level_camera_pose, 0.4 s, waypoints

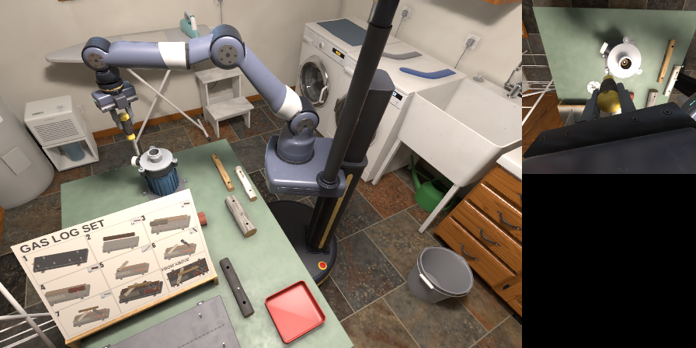R -415 571 732, 0 100 0, 71 0 70, 31. Base. Camera 1724, 3 74 68, 100 -5 0
R396643433500600500571500570031 B500500500

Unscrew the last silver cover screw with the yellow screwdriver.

R396641439500600500599500484022
